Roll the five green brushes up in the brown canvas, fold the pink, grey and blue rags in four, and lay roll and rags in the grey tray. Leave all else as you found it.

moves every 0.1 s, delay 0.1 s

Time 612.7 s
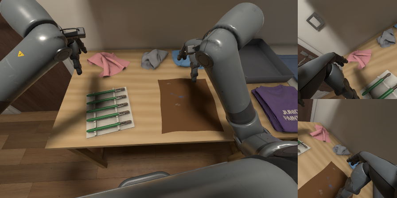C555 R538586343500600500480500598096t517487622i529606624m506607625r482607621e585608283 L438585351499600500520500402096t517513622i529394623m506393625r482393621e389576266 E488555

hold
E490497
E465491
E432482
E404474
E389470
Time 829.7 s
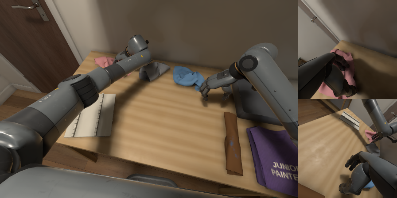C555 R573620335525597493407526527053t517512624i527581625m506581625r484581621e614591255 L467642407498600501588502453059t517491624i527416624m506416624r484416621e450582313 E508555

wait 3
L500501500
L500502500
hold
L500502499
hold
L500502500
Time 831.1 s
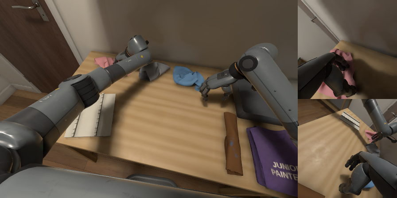C555 R573620335525597493407526527053t517512624i527581625m506581625r484581621e614591255 L467642407498600501588502453055t517490624i527419624m506418624r484419621e451582313 E508555

Lt500495500i500505500m500505500r500505500
Lt500495500i500505500m500505500r500505500
Lr500505500
Lt500496500i500504500m500504500r500505500
Lt500495500i500504500m500504500r500505500
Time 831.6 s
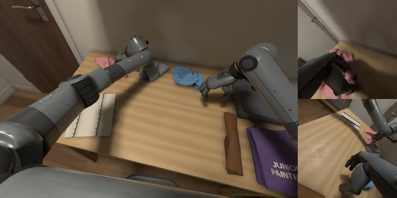C555 R573620335525597493407526527053t517512624i527581625m506581625r484581621e614591255 L467642407498600501588502453044t516485624i526426624m506424624r485426621e451582313 E508555

Li500504500m500504500r500505500
Lt501495500i500504500m500504500r500505500
Lt501495500i500504500m500504500r500505500
Lt501495500i500504500m500504500r500505500
Lt500495500i500504500m500504500r500505500
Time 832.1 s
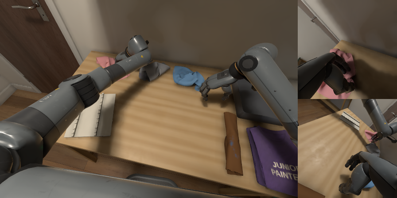C555 R573620335525597493407526527053t517512624i527581625m506581625r484581621e614591255 L467642407498600501588502453032t517480624i525432624m506430624r486434621e451582313 E508555

Lt500495500i500504500m500504500r500505500
Lt500495500i500504500m500504500r500505500
Lt500494500i500504500m500504500r500505500
Lt501494500i500504500m500504500r500505500
Lt501494500i500504500m500504500r500505500
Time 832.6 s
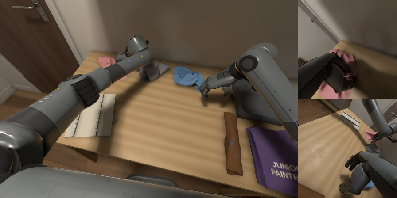C555 R573620335525597493407526527053t517512624i527581625m506581625r484581621e614591255 L467642407498600501588502453020t516474624i525438624m506436624r486441621e451582313 E508555

Lt501494500i500504500m500504500r500505500
Lt500494500i500504500m500504500r500505500
Lt500494499i500504500m500504500r500505500
Lt500493499i500505500m500505500r500505500
Lt500494500i500505500m500505500r500505500
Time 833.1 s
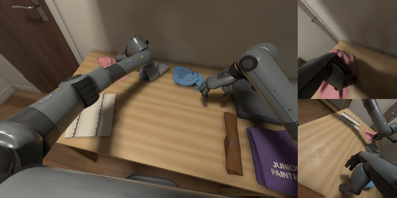C555 R573620335525597493407526527053t517512624i527581625m506581625r484581621e614591255 L467642407498600501588502453007t516466623i524444625m506442624r487449621e451582313 E508555

Li500505500m500505500
Lt500495500i499506499m500505500
Lt500494500i499506499m500505500
Lt501493500m500505500
L500503499t501497499m500506499
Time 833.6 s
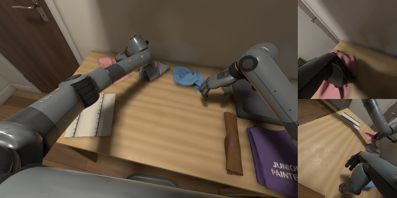C555 R573620335525597493407526527053t517512624i527581625m506581625r484581621e614591255 L467642407498600501588502453000t516463625i524447626m506447625r487452621e451582313 E508555

Lt501491497i499506498m500503498
Lt502485495i499509497m500504498
Lt502480494i499511496m500505498
Lt502480494
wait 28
L500501500
L500498500
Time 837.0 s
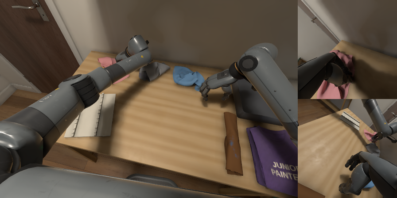C555 R573620335525597493407526527053t517512624i527581625m506581625r484581621e614591255 L467642407498600501588502453000t515463625i524449625m506448625r487452621e451582313 E508555

L499496500m500506497
L499495500
L499493500
L499492500
L499492500
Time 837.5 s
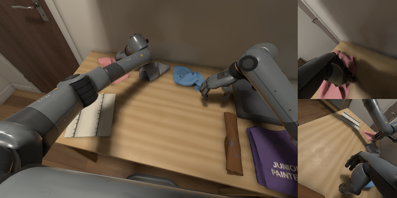C555 R573620335525597493407526527053t517512624i527581625m506581625r484581621e614591255 L467639407498600501588502453000t515463625i524449625m506448626r487452621e449582313 E508555

L499493500
L499493500
L499493500
L499495500
hold
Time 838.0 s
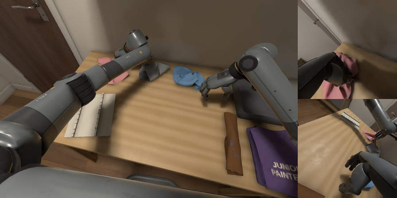C555 R573620335525597493407526527053t517512624i527581625m506581625r484581621e614591255 L467635407498600501588502453000t515463625i524449625m506448626r487452621e448581314 E508555

hold
L498491499501502501500
L496483498502504502500e482497501
L494480497502504503500
L494481496502504503500
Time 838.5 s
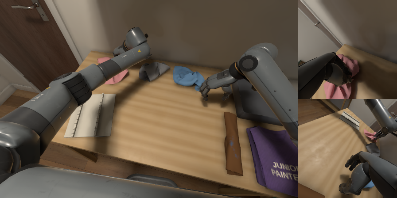C555 R573620335525597493407526527053t517512624i527581625m506581625r484581621e614591255 L465630406496600503586505450000t515463625i524449625m506448626r487452621e442580314 E508555

L495481497501504503500
L495481498501503503500
L495480497502504504500
L495480496502504504500
L494478495503506504500
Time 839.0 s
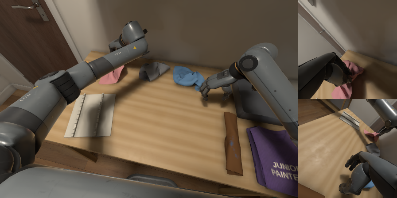C555 R573620335525597493407526527053t517512624i527581625m506581625r484581621e614591255 L462620404490599507582512444000t515463625i524449625m506448626r487452621e434579313 E508555

L493476494504509504500
L492475492505510504500
L493474492505510505500
L493475492505510505500e475491493
L493475492505510505500
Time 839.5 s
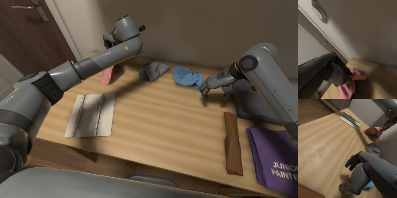C555 R573620335525597493407526527053t517512624i527581625m506581625r484581621e614591255 L459606401483597518570524432000t515463625i524449625m506448625r487452621e421576310 E508555

L493475492504510505500
L493475492505510505500
L496474492506511504500
L500472492507513503500
L502470491508513503500
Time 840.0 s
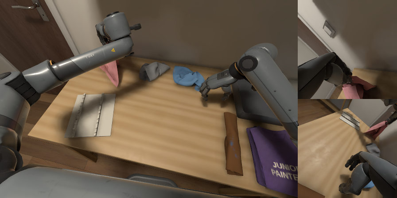C555 R573620335525597493407526527053t517512624i527581625m506581625r484581621e614591255 L456592397480593532552537423000t515463625i524449625m506448625r487452621e409572304 E508555

L502471491508513503500e479487488
L502471491507513503500e479484488
L502472491507513503500
L502472491508514503500
L501471491508514503500
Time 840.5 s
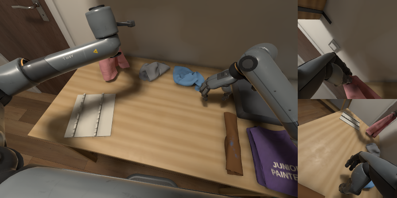C555 R573620335525597493407526527053t517512624i527581625m506581625r484581621e614591255 L457575393485586549528551419000t515463625i524449625m506448625r487452621e397565297 E508555

L501471491508513503500
L503472491508513502500
L510478489506512501500
L517482487504512500500e493491492
L520485486503511500500e494490494
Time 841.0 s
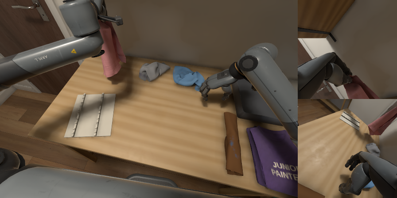C555 R573620335525597493407526527053t517512624i527581625m506581625r484581621e614591255 L461561387496578563506563422000t515463625i524449625m506448625r487452621e390559290 E508555

L520485486503511500500
L521486485503511499500
L520485485503511499500
L520486486503512500500
L521485486504512500500
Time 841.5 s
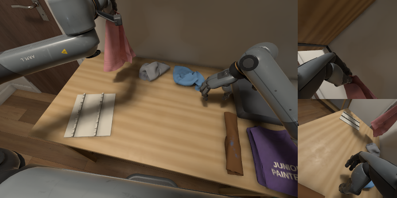C555 R573620335525597493407526527053t517512624i527581625m506581625r484581621e614591255 L473552380510574566490567426000t515463625i524449625m506448625r487452621e388555287 E508555

L521485486504511499500
L520486485503511499500
L519492485502509500500
L519497485500508500500e501498502
L520499486500507500500e503499504
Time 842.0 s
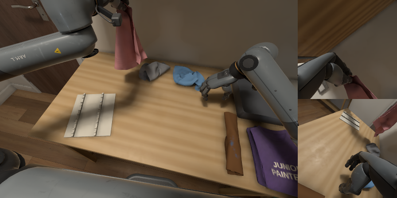C555 R573620335525597493407526527053t517512624i527581625m506581625r484581621e614591255 L485546371524571567476571433000t515463625i524449625m506448625r487452621e388554287 E508555

L519500486500507500500e503501504
L519501485500507500500e504502505
L519500485500507500500e502503504
L519499485500507499500e505502506
L519500486500507500500
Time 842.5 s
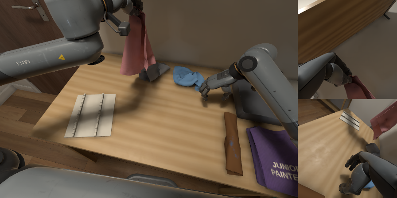C555 R573620335525597493407526527053t517512624i527581625m506581625r484581621e614591255 L496547363533571563468571437000t515463625i524449625m506448625r487452621e390556290 E508555

L519500486500507500500
L518499486500507500500
L510499491500504500500
L503500497
hold
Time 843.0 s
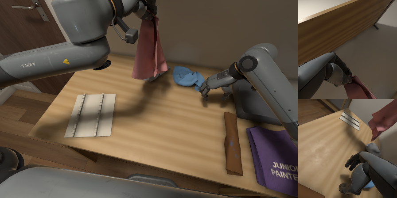C555 R573620335525597493407526527053t517512624i527581625m506581625r484581621e614591255 L504547357539571559462571441000t515463625i524449625m506448625r487452621e392557293 E508555

hold
hold
hold
hold
hold
